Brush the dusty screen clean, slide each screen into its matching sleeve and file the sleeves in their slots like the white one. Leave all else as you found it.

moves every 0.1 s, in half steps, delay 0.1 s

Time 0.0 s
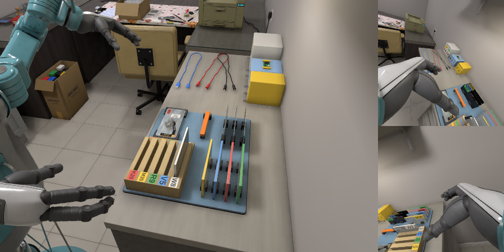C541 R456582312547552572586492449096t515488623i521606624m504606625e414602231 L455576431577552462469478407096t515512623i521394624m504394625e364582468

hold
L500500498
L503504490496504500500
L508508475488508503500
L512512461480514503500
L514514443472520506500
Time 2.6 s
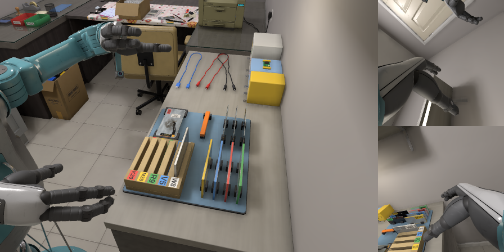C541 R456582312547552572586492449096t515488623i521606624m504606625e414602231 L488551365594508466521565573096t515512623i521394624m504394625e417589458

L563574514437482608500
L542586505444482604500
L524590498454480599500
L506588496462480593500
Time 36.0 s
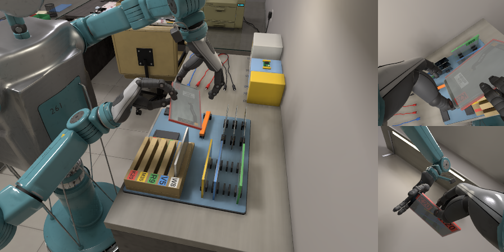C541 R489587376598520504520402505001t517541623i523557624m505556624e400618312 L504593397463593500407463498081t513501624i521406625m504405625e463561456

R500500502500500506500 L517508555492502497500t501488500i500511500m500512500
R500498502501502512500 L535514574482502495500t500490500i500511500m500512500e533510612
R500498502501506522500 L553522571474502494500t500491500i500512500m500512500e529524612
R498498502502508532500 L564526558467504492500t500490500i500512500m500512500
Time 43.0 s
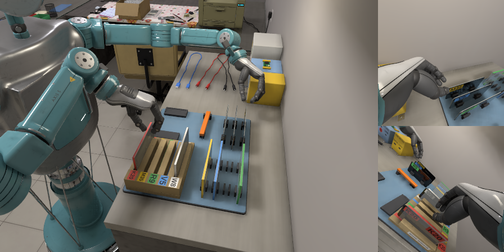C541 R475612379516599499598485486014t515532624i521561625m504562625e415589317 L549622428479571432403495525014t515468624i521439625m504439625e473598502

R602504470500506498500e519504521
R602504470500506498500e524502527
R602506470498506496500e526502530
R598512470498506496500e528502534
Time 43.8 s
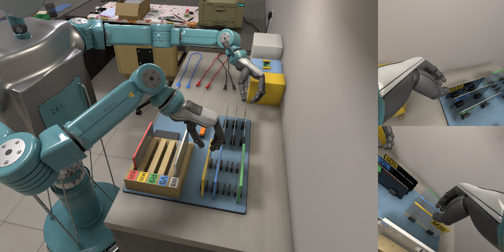C541 R511616367517599496596483479014t515532624i521561625m504562625e424590328 L550622428479571432403495525014t515468624i521439625m504439625e473598502

hold
hold
hold
R498510500 L498510492
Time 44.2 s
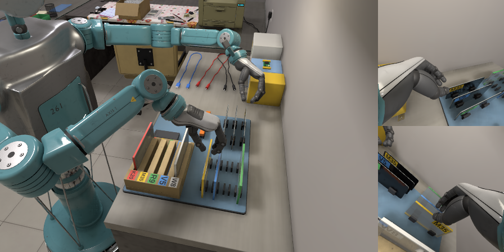C541 R512618367518598496596482479014t515532624i521561625m504562625e424592328 L550622428479571432403495525014t515468624i521439625m504439625e473598502

R500520498500502502500 L495520482
R500526498 L494526476e499506492
R500526500 L494526474e501506490
R500522500 L494524476e501508490
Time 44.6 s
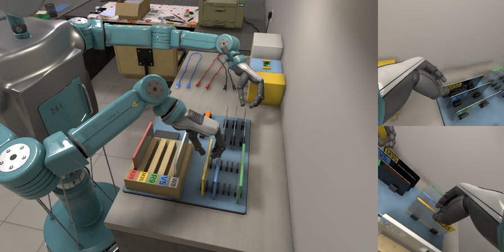C541 R512622366516599496596483479014t515532624i521561625m504562625e424593328 L549626424479571432403495525014t515468624i521439625m504439625e473599501

R500520500 L495520480
L499510490
hold
R500500500 L500500500
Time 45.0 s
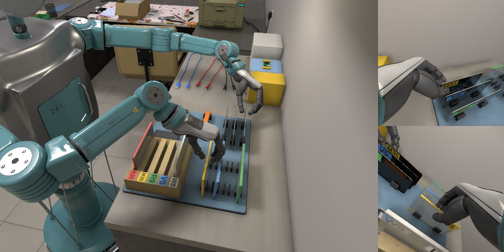C541 R512626366517599496596483478014t515532624i521561625m504562625e424595328 L548630421479571432403495525014t515468624i521439625m504439625e473601499

hold
Lt501493500i500504500m500505500
Lt503482494i500509497m500509496
Lt503482494i500509497m501509496
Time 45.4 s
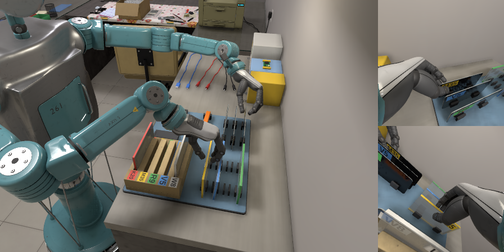C541 R512626366517599496596483479014t515532624i521561625m504562625e424595328 L548630421479571432403495525008t516464624i521441625m504442625e473601499

Lt503482492i500509496m501509495
Lt503483491i500509496m501509495
Lt502483491
Li500509496
hold
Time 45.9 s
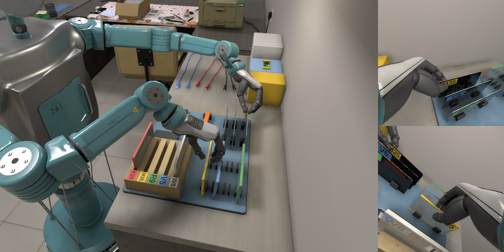C541 R512626366517599496596483479014t515532624i521561625m504562625e424595328 L548630421479571432403495525000t518458621i523445624m506446622e473601499

hold
Lt501483492
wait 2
Rt502512497i500491497m500491496
Rt503518494
Rt503518493i500491497m501491496
Rt503518492i500491496m501491495
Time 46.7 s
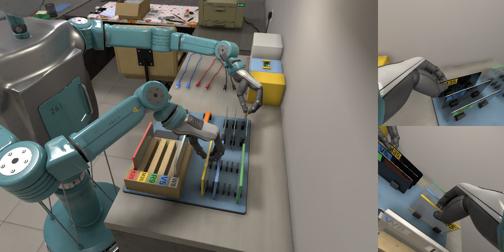C541 R512626366517599496596483479003t516538623i521557624m504557623e424595328 L548630421479571432403495525000t518458621i524445624m506446622e473601499

Rt502518492
hold
Rm500492496
hold
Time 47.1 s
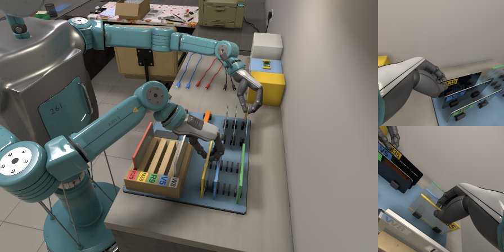C541 R512626366517599496596483479002t517540622i523556624m505557623e424595328 L548630421479571432403495525000t518458621i524445624m506446622e473601499

hold
R500486500 L500486500
R500470500 L500472500
R500454502 L498454500
R500442500 L498442500
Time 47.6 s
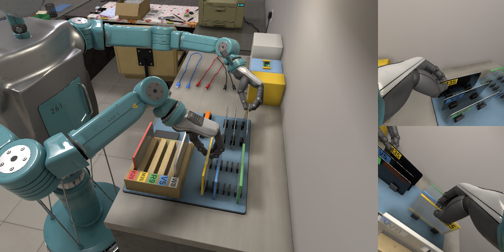C541 R512622366517599496596483479002t517540622i523556624m505557623e424594328 L548626421479571432403495525000t518458621i524445624m506446622e474599499

R500422500 L500422500
R496408502500498498500 L496408502500500498500
R482412507497498488500e491456491 L476410506497500488500e492462537
R467428510494496476500 L452426509493498478500
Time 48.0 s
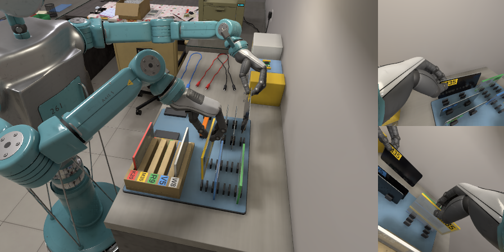C541 R511603367520598496596479479002t517540622i523557624m505556623e425584329 L546607421482571432403499525000t518458621i524445624m506446622e474590502

R457454513492496470500 L433456512490496471500
R457476511494496468500 L423480513488496469500
R467494510494496476500 L419494511488498467500
R478498507497496484500 L416494509488500467500
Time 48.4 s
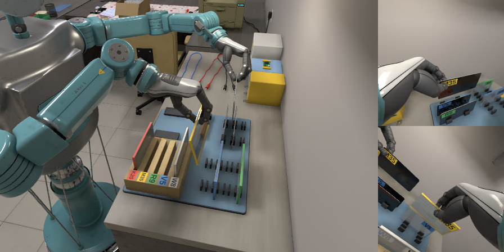C541 R503596369540591492590459484002t517540622i523557624m505556623e419585322 L532601424500567426405523520000t518458621i524445624m506446622e466592522

R490498505 L418494509488500467500
R496500500 L424494509488498469500
L442496506491498477500
L462496504495500484500
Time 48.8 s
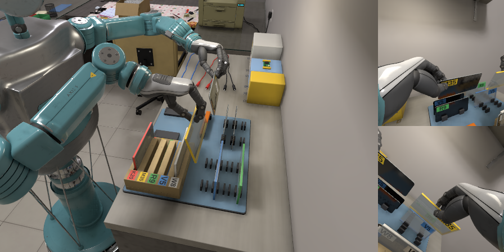C541 R502596370543590492589456485002t517540622i523557624m505556623e418586320 L517599427516559421412545516000t518458621i524445624m506446622e458598533

L482498501
hold
hold
hold
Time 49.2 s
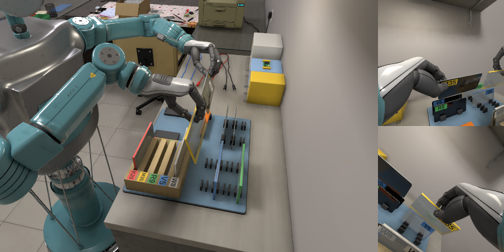C541 R502596370543590492589456485002t517540622i523557624m505556623e418586320 L515599427517558420413547516000t518458621i524445624m506446622e457599534

L499500490502502500500
L499500480504504502500e515490483
L500500474504504502500e517488481
L500500476504504502500
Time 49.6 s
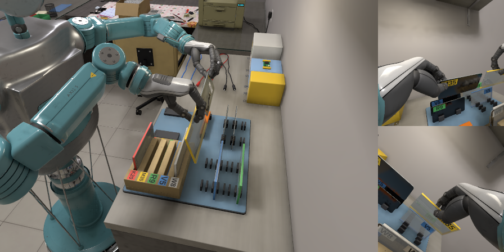C541 R502596370543590492589456485002t517540622i523557624m505556623e418586321 L515599424515560421413546518000t518458621i524445624m506446622e459598533

L501500486
L500498494
hold
hold
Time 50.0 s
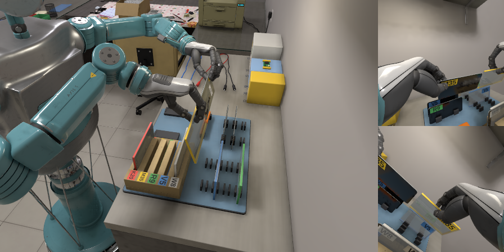C541 R502596370543590492589456485002t517540622i523557624m505556623e418586321 L515599421514561422413546520000t518458621i524445624m506446622e461597530

L500500496
L499500492
L499500490
L499498492
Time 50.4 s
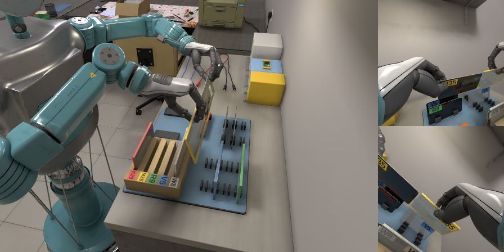C541 R502596370543590492589456485002t517540622i523557624m505556623e418586320 L515599420514561422413546520000t518458621i524445624m506446622e461597530

L498498492
L497500490
L497500486
L497500486
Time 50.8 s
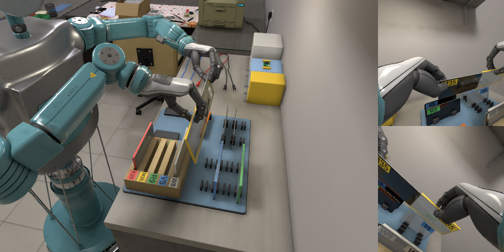C541 R502596370543590492589456485002t517540622i523557624m505556623e418586320 L514599418514561422413546520000t518458621i524445624m506446622e462598528

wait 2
L500500500
hold
L500500498
L497500488
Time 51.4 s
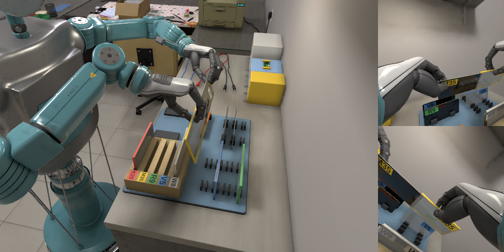C541 R502596370543590492589456485002t517540622i523557624m505556623e418586320 L514599417514561422413546520000t518458621i524445624m506446622e463598527

L494500474
L491500456
L488500443
L486500437
